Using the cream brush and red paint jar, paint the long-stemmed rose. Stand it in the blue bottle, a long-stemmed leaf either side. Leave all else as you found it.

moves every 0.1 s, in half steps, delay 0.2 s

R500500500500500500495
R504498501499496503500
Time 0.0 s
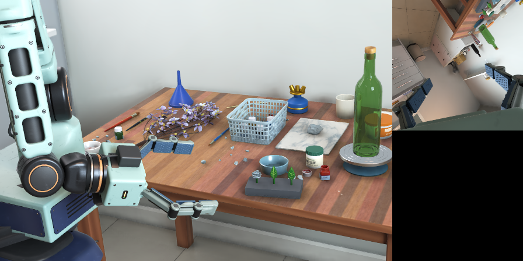C522 R494613479590526535475466591138e426508472

R512494505495492504480
R524488516488482508500
R536482533483470512474
R542476554479460513500
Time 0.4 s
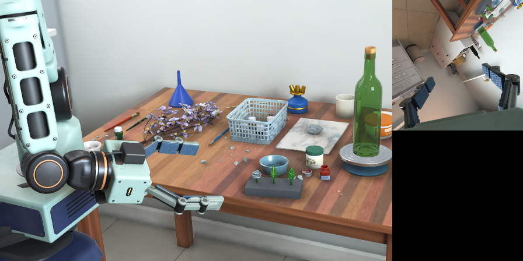C522 R496612480588529538472468590121e427507474

R543474577476454512471
R539476595476452510500
R533478609479454507473
R526480615482458502500
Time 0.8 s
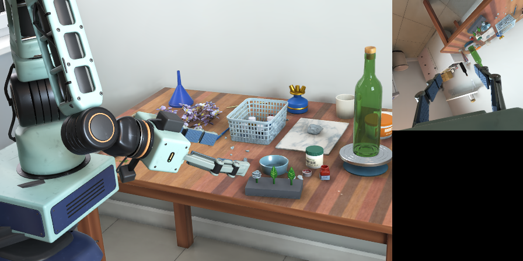C522 R505607494569545557446479582086e431501489

R522484617485460499470
R518486616487464498500
R514488617489466497475
R508488619490468495500
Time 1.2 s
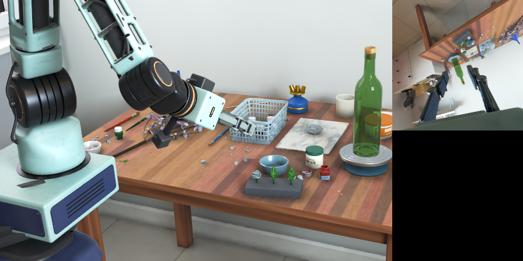C522 R510603519547555569423488563048e432497503

R508490619492470494500
R507492620492472496500
R504492618494474495500
R502492617494476494500e507500510
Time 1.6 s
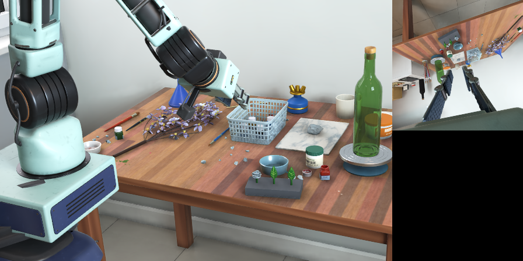C522 R512601546531560574410494543030e432496511

R500494620494476494500
R502494617494478495500
R500496620496478495500
R498496618496480495500
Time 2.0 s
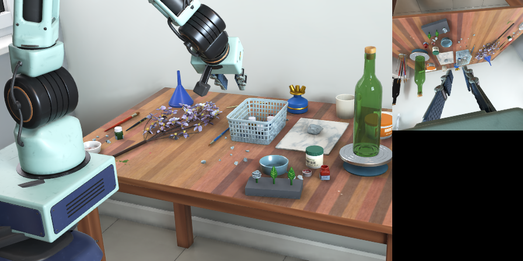C522 R512600572519563575403500525030e434496514

R498496618494480495500
R498496618494480495500
R496498621496482495500
R496498619496482495500
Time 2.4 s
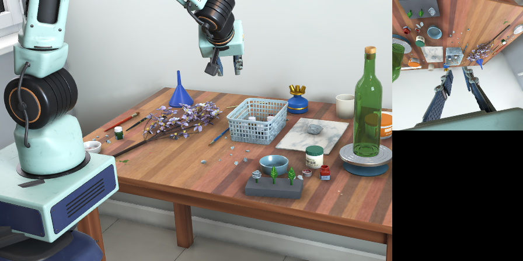C522 R511599599509566574400504508030e442498516

R496498619496482495500
R496500619494484495500
R493500618494484495500
R493500611496484495500
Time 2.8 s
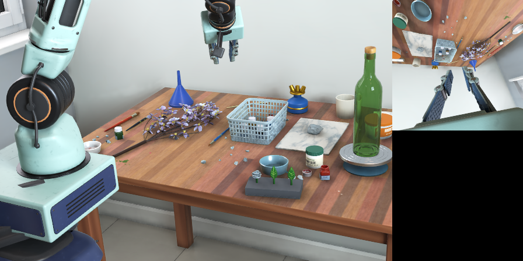C522 R510599625500569572401507493030e454502522

R495502602497486497500e540534559
R496502581497490497500e528528550
R500502552
R502502525499498498500
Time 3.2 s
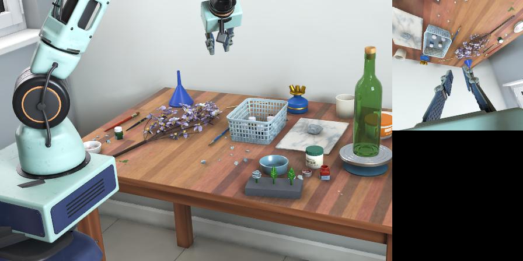C522 R508599649493572569402510481030e464509536

hold
R502500499
hold
hold
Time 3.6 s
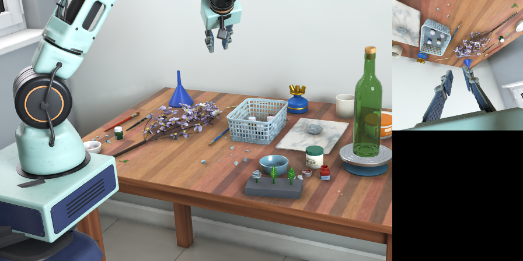C522 R507599654493573568403510479030e466511541

R503504501499504498500
R503508501500508494500
R503516503500516487500
R506522506500526481500
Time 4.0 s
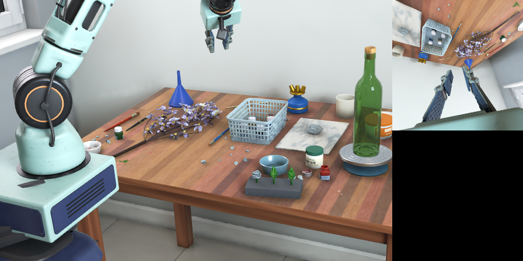C522 R508599654495573568403512481030e465511541

R507526508501532477500
R507526508503532476500
R506520505504526480500
R505514503502518487500
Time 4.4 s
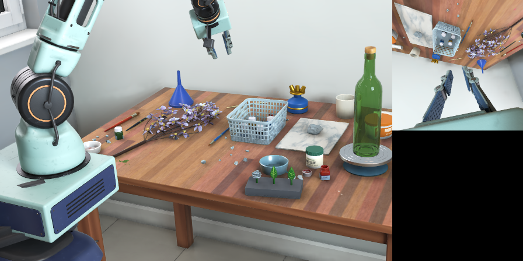C522 R509604656519571568403526500030e459508544

R503508501502510493500
hold
hold
hold
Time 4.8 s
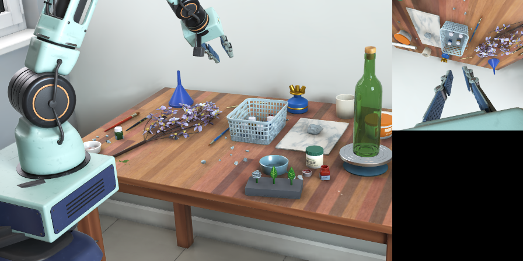C522 R510607657533567566407534512030e454507548

hold
B504501500
B513502500
B526504500
B539507500
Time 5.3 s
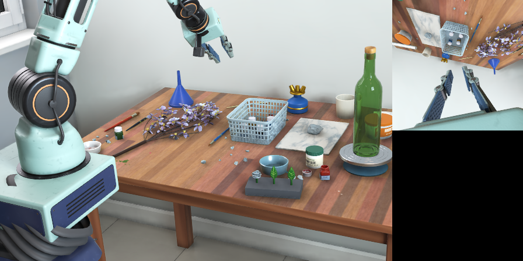C522 R510607657533567566407534512030e454507549

B549509500
B556510500
B560510500
B560511500
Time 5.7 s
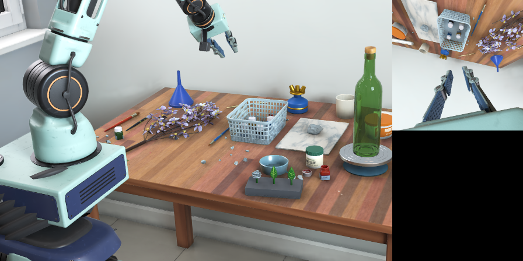C522 R515607672533567566407534512030e459507563

B558510500
B552509500
B543508500
B533506500
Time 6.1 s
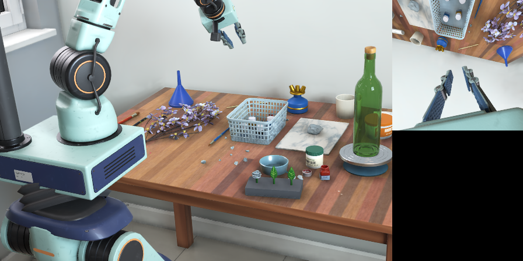C522 R523607698533567566407534512030e467507589

B521503500
hold
hold
hold
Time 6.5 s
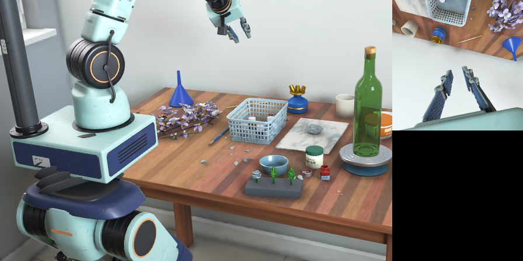C522 R528607713533568566407534512030e472507604

hold
hold
hold
R495508506503504501500
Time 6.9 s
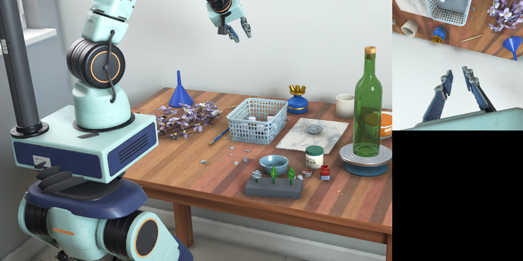C522 R528607712533567566407534512030e472507604

R492518515503510503500
R486534530506520506500
R482548541509528510500
R477566553512538511500
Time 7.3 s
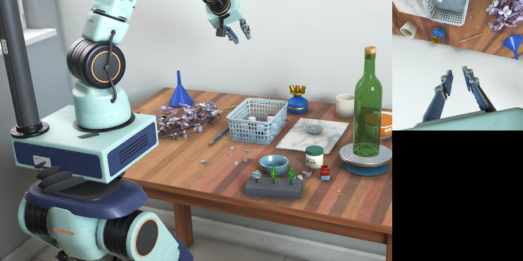C522 R527609714534567566407533515030e472507606

R473578561515546514500
R471586562515548514500
R479590559514550512500
R482592556514552510500
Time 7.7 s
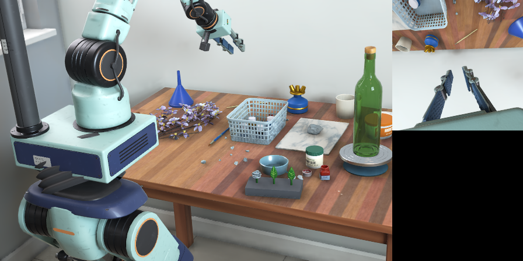C522 R522623725546565561412522543030e469515623

R482594554514552510500
R487594550513550508500
R494594546513550506500
R499590542509548503500
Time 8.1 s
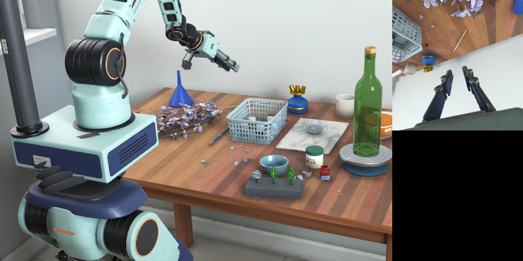C522 R518643738561564546434509575030e466534645

R503582535507542502500
R508572527506534500500
R515562520504528499500
R517544515502518499500
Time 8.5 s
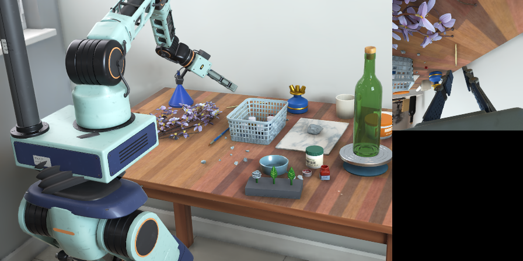C522 R517662747572564526465502594030e462563659

R517528507501508497500
R511512503
R503504503
hold
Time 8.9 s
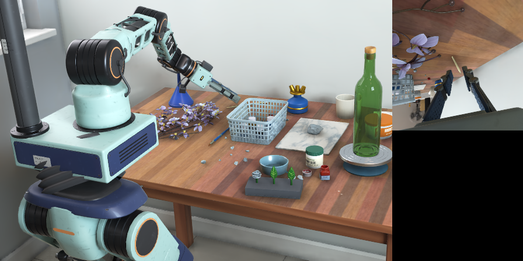C522 R521673749576563515480501598030e460585663

hold
R511508501501500502500
R520516502
R524520503
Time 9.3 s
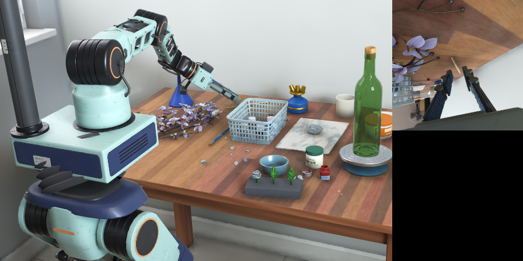C522 R521674750576563515480501598030e459585663

R518516505
R511512503
R504510501
hold
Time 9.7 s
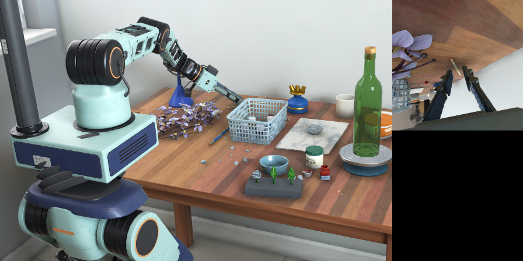C522 R525677750576564515480500598030e461592662

hold
R500504500500498500470
hold
hold
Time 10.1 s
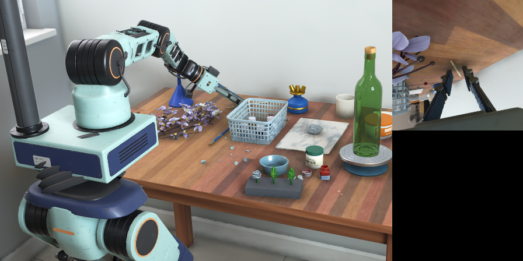C522 R526678751576564515480500598030e460593662

hold
hold
R500500500
R500498500
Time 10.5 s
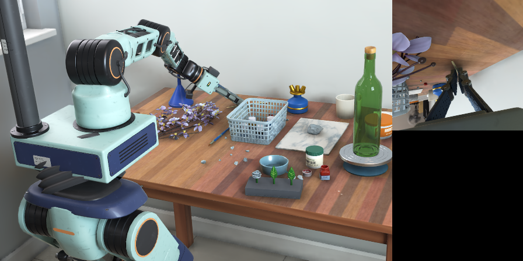C522 R526678750576563516479500598004e461593662

R500490500
R500478500
R502460499
R502452499
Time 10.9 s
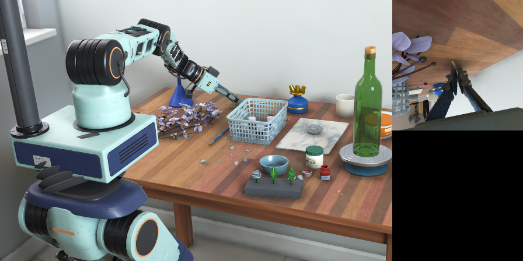C522 R526678750576564516479500598004e461592662

R500458500
R497472499
R499486498
R500496500500502500500
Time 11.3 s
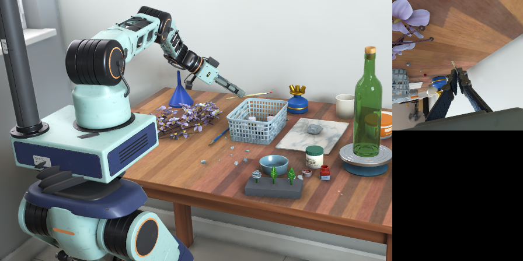C522 R526669751575564516479500598004e463583662

hold
hold
R501492491496498499500
R504484480489494499500
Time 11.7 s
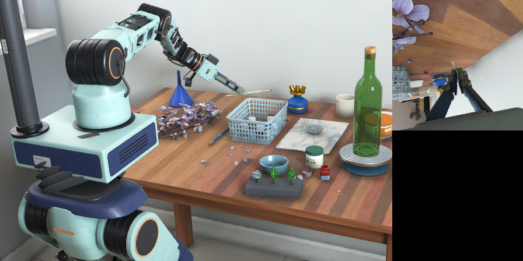C522 R526667750575564516480500598004e463582662

R508468460479490500500
R512454439469486501500
R515440422463482503500
R517432409455478504500
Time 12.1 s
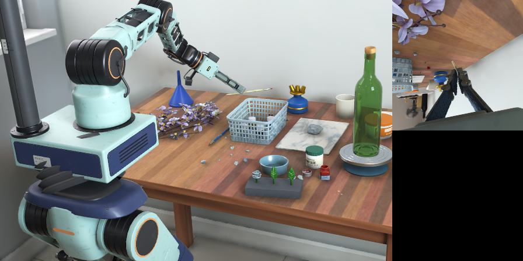C522 R527663746575564514475509596004e465573661

R519430402451476505500
R518432400451478505500
R520434399454476506500
R520434397452476507500
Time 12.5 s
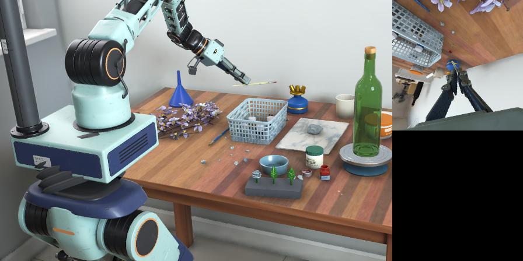C522 R530649727572569506459536584004e472550651

R522438398452476509500
R524442398452474509500
R525446393455474510500
R527450393456474512500
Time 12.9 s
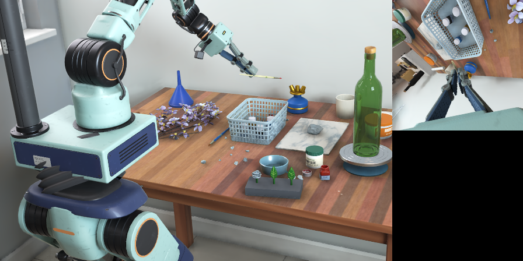C522 R535635705569572495443559557004e476533638

R531458392454474515500
R532466389454474515500
R533474387457472516500
R535480386459472517500
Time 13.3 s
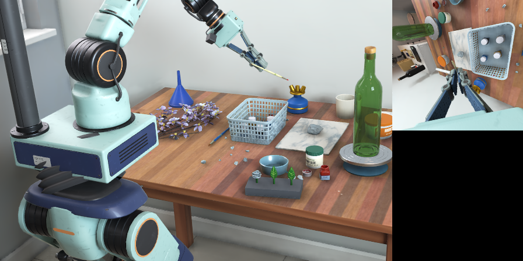C522 R541624682565574485429567522004e478520623

R538492389459472517500
R540502389460470519500
R542508388460468521500
R541514386460466521500
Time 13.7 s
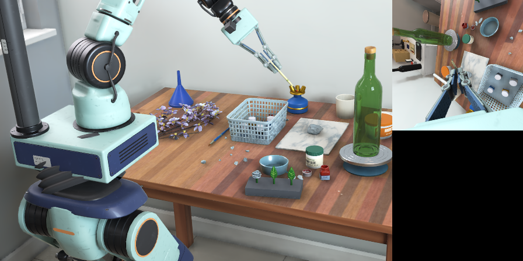C522 R549620657561576475421559485004e479513610

R541522391463466522500
R541526392464466524500
R541532392464466526500
R541540397466466525500
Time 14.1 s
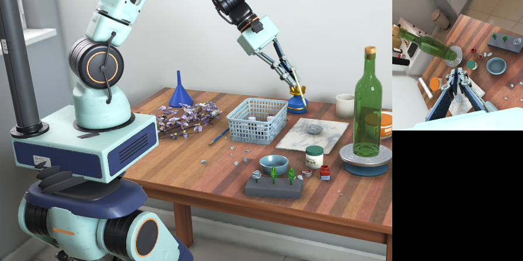C522 R558623632556577468421537450004e482511600

R535544413473470521500
R527544433480476517500
R516538457487484511500
R508530481493492504500e523518495
